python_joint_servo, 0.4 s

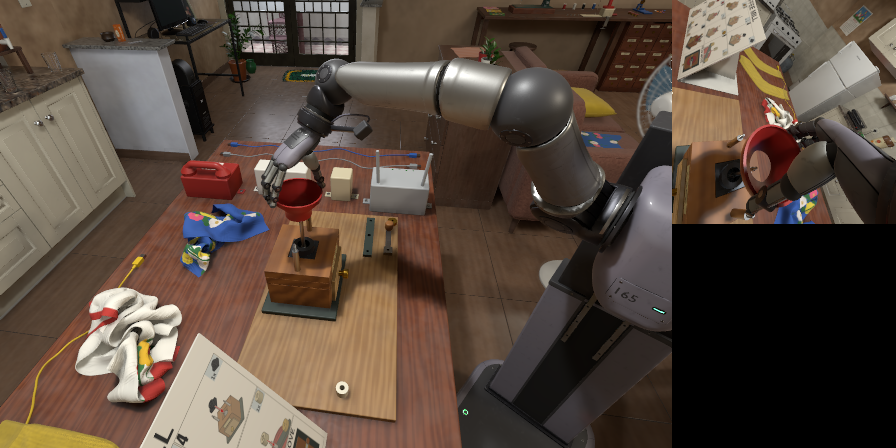R joints 139 8 -81 86 77 -73 -80, 388 -527 1129, 1 2 -100, 97 -24 0, 81, tips 12 -12 103, 18 90 104, 3 89 105, -10 86 102. Torso joints 753. Base. Camera 713 -104 1501, -54 -54 -65, -70 72 -1
arm.servo_j([2.431, 0.145, -1.418, 1.502, 1.340, -1.276, -1.402])
arm.gripper.move(0.081)
arm.move_thumb(0.012, -0.012, 0.103)
arm.move_index(0.018, 0.090, 0.104)
arm.move_middle(0.003, 0.089, 0.105)
arm.move_ring(-0.010, 0.086, 0.102)
torso.move(0.753)
base.move(0.000, 0.000, 0.000)

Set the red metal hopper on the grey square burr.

arm.servo_j([2.418, 0.149, -1.355, 1.634, 1.437, -1.179, -1.555])
arm.gripper.move(0.074)
arm.move_thumb(0.010, -0.001, 0.105)
arm.move_index(0.017, 0.081, 0.106)
arm.move_middle(0.004, 0.082, 0.106)
arm.move_ring(-0.010, 0.081, 0.103)
